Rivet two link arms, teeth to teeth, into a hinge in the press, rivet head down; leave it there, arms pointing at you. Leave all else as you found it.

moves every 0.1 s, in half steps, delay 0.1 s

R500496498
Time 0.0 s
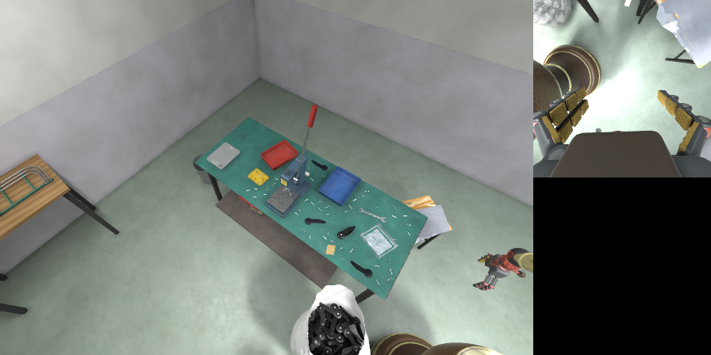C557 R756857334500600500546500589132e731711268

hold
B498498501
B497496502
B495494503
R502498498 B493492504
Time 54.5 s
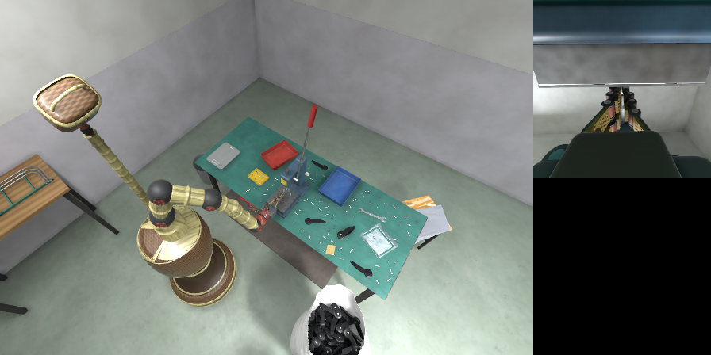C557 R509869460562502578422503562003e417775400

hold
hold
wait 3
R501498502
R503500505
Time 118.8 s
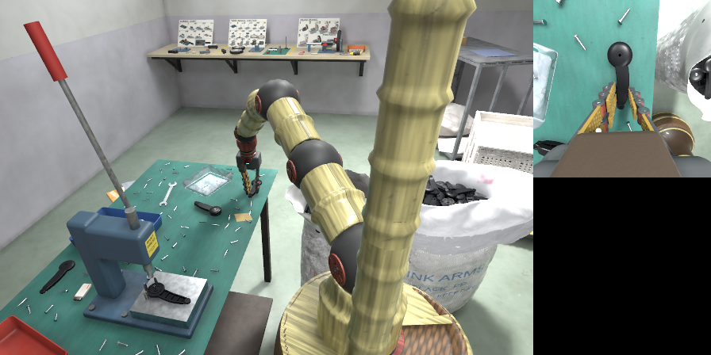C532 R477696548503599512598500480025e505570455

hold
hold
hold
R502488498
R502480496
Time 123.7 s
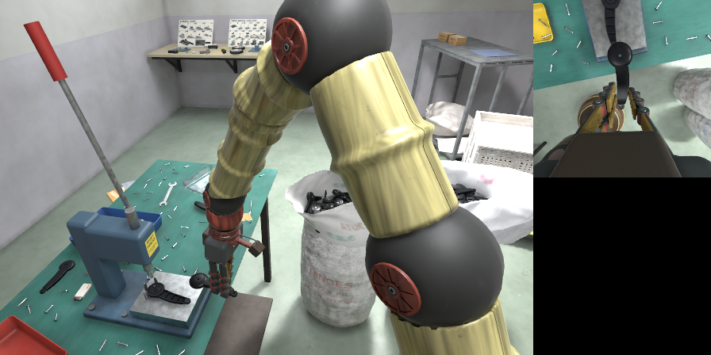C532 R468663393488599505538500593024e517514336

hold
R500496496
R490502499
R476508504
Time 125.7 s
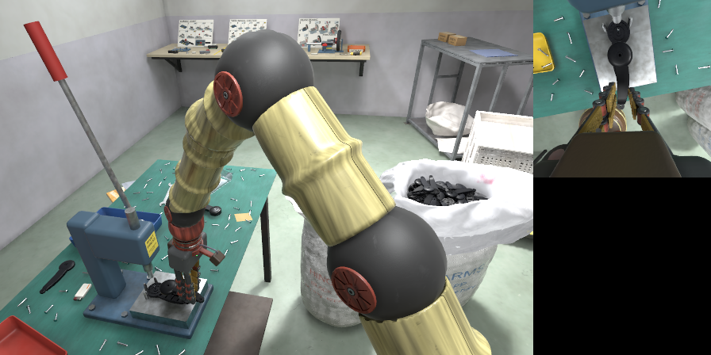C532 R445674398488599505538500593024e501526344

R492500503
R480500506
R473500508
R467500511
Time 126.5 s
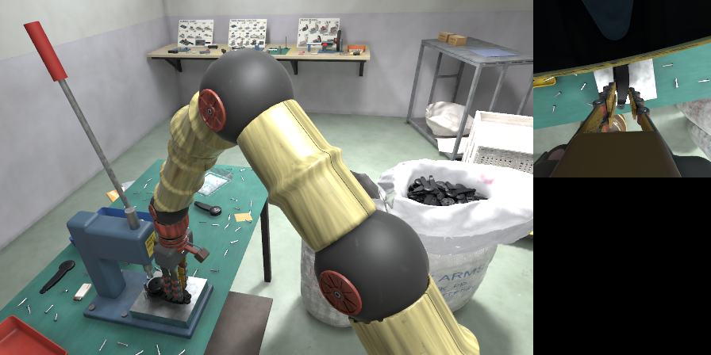C532 R435675402488599505538500593024e496531346

R494496502
R498496500
hold
hold
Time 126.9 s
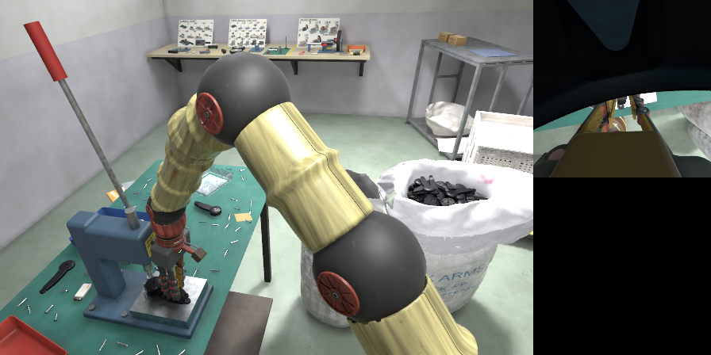C532 R434675402488599505538500593024e495532346

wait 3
R502498500
hold
R500500498
R500502498
R502504498
hold
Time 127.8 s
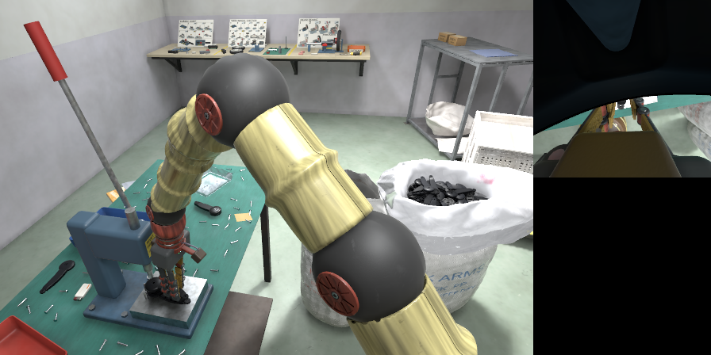C532 R434676402488599505538500593024e495532346

R502496498
hold
hold
hold
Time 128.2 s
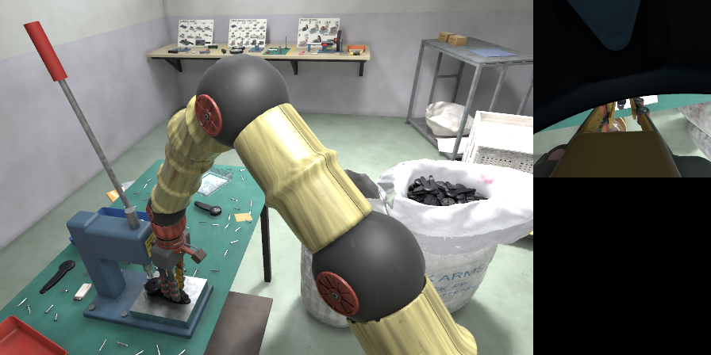C532 R434676402488599505538500593024e494532346

hold
hold
R504496498
R502494498
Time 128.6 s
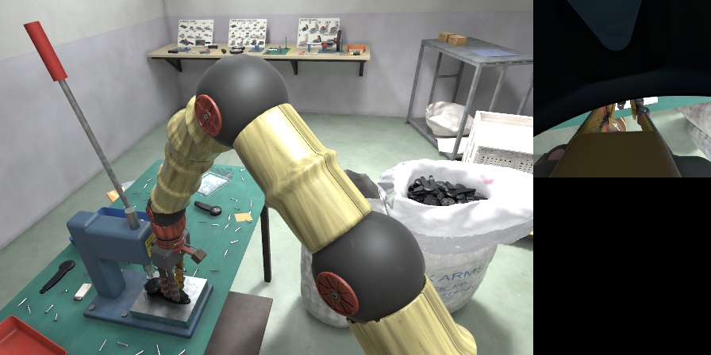C532 R434676402488599505538500593024e494532346

R502492498
hold
hold
hold
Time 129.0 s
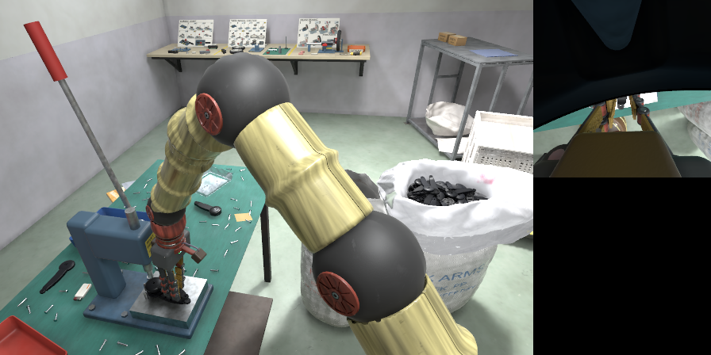C532 R434675402488599505538500593024e495532346

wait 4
R500498500
R500500500
R500502500
R502502500
R502502498
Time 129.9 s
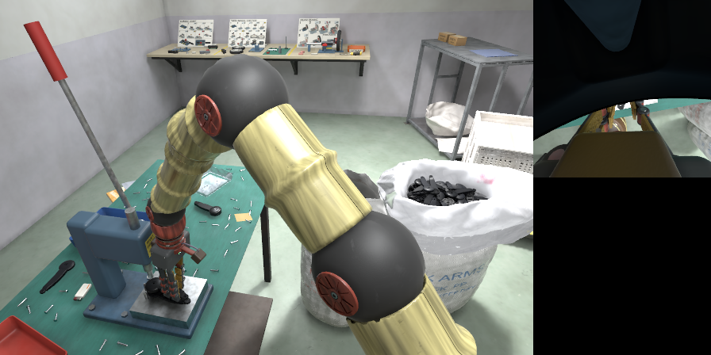C532 R434676402488599505538500593024e494532346

R502502498
R502504498
R502506500
R502508500
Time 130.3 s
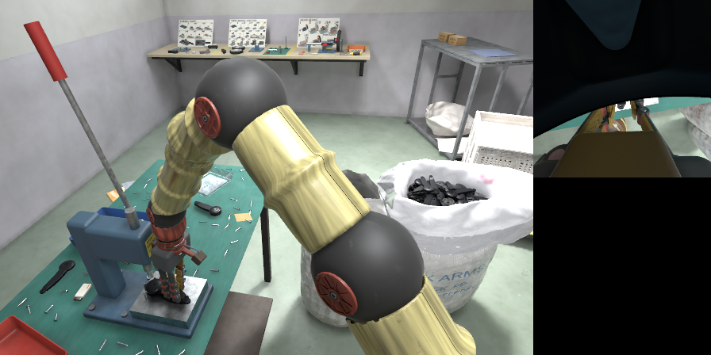C532 R434678402488599505538500593024e494533347

R502508498
R502506498
R502504498
R502496498
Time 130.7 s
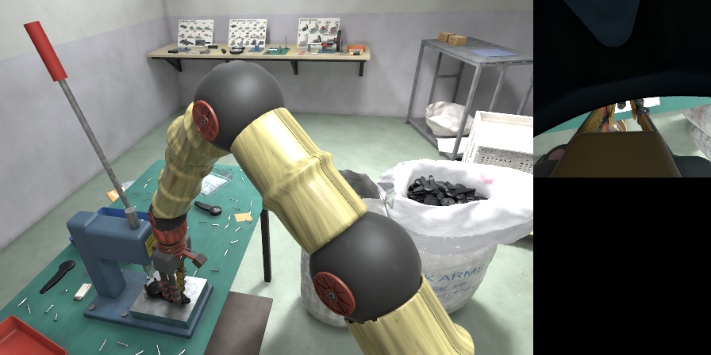C532 R434680402487599505538500593024e493534348

hold
hold
hold
hold
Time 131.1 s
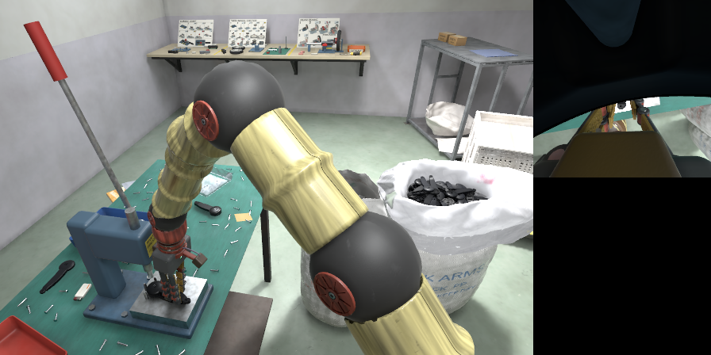C532 R434680402488599505538500593024e493534348

hold
R502496500500500500517
hold
hold
hold
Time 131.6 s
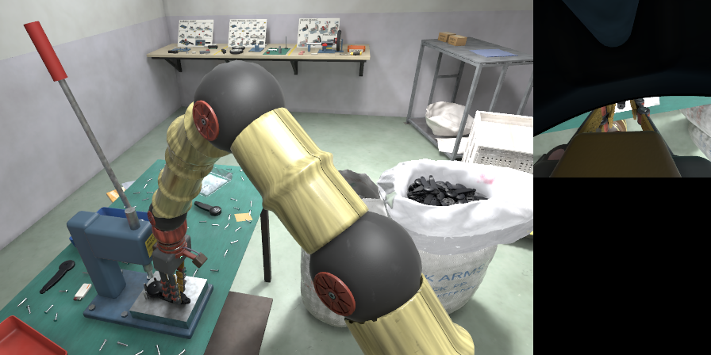C532 R434680402488599505538500593027e493534348

hold
hold
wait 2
R502492498
R504482496
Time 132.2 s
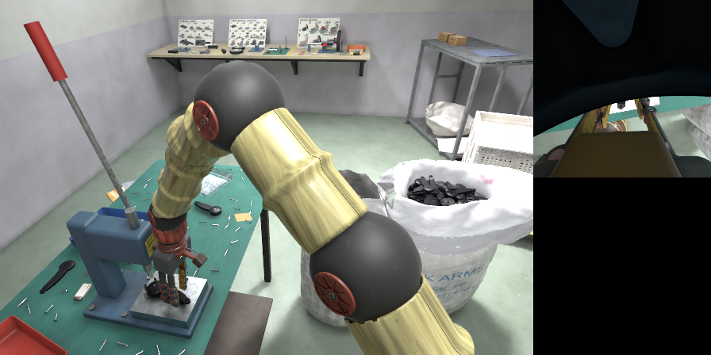C532 R434680402488599505538500593041e493534348

R510468495
R515454493
R527440488
R535426483
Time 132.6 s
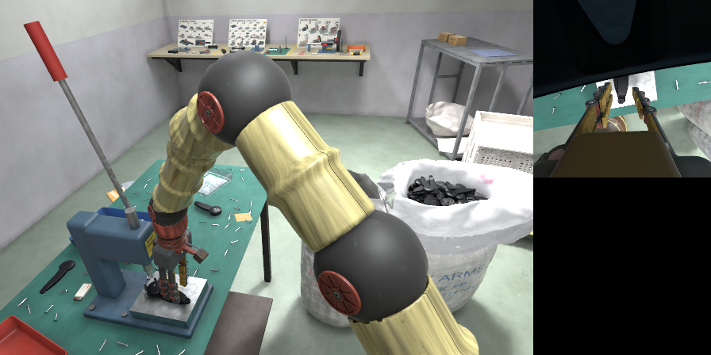C532 R435674401488599505538500593041e496530345

R540412475504494502500
R540402469508484505503
R529392464515472511500
R519386460521462514504
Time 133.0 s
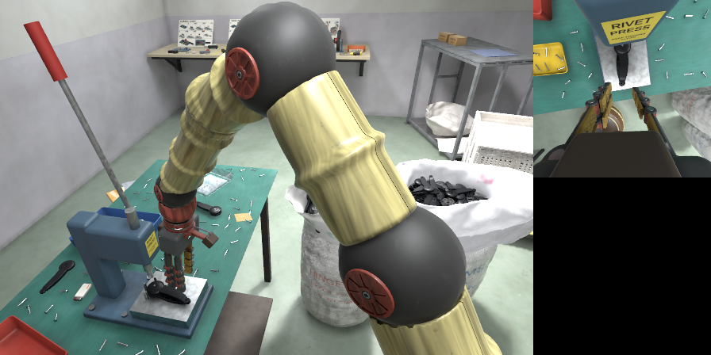C532 R443657397485599508533497594041e508517335

R509382459531456514500
R505380458537452511505
R501378458542452505500
R501380460546456500500
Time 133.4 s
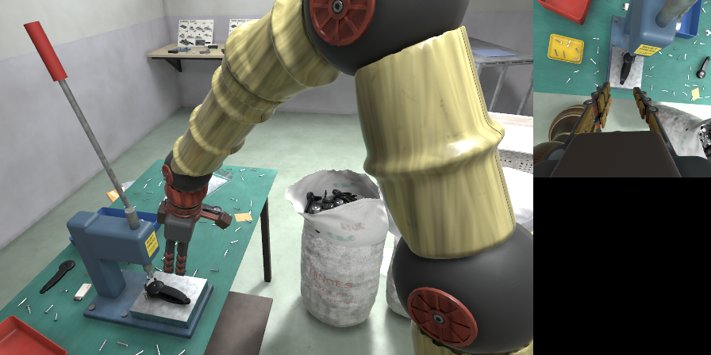C532 R446632388470593522504478597046e525503315

R492388471548460496500
R483396483548466492500
R468408504547472488500
R455418519545476487500
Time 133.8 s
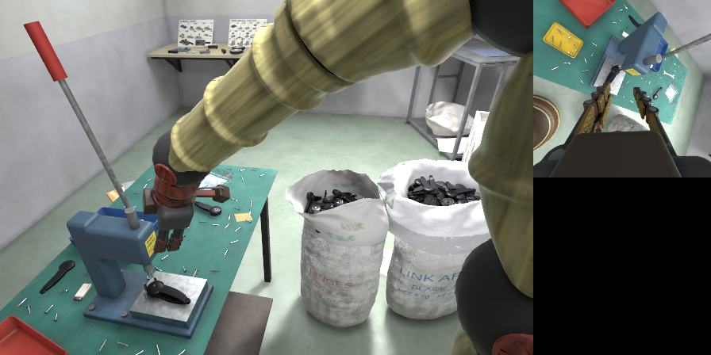C532 R444608382462582543475446581046e541497298

R446424530545480483500
R444424534545484481500
R444424534544486477500
R447424536546488472500
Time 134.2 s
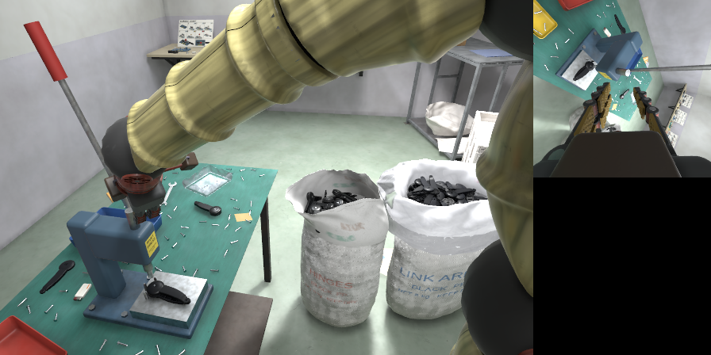C532 R433592387464569563456428554046e539497297

R445426536546490468500
R445426536544494467500
R447426536541496463500
R447428536541498459500
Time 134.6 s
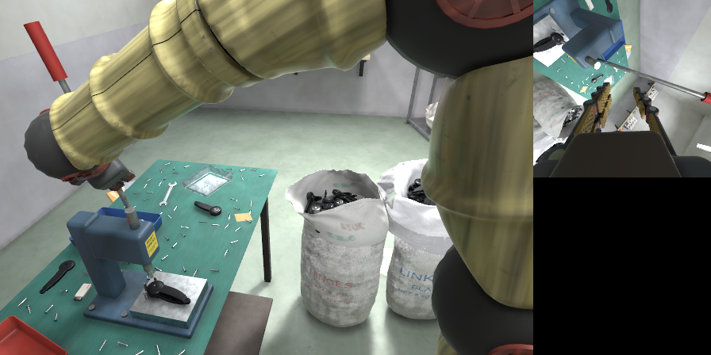C532 R421577394473553580436428527046e528499299

R449428536539500453500
R448428534538504451500
R449426536536506449500
R447428536532508445500
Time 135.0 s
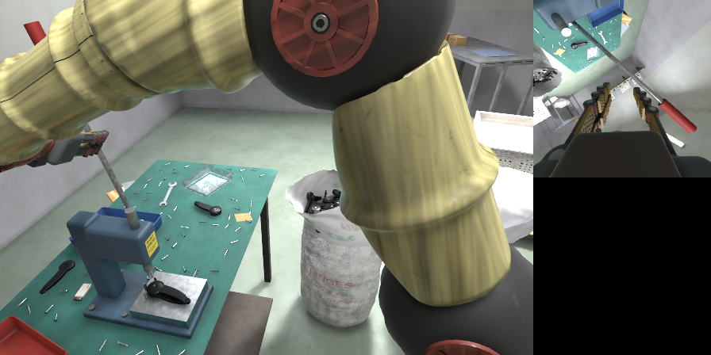C532 R409561402488536593415448509046e511505303

R449428538530512444500
R449430536528514442500
R451432536524516442500
R457434539520518444500
